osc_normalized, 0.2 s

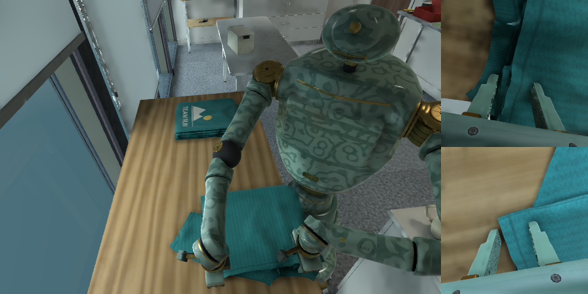R 593 -105 815, -7 -6 -100, -73 -68 9, 39. L 409 86 817, -7 -6 -100, -73 -68 10, 44. Base. Camera 803 113 1617, -57 -46 -68, -59 80 -4

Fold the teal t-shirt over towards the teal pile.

[0.000, 0.000, 0.000, 0.000, 0.000, 0.000, 0.29, 0.000, -0.001, 0.000, 0.022, -0.009, -0.001, 0.21, 0.000, 0.000, 0.000]
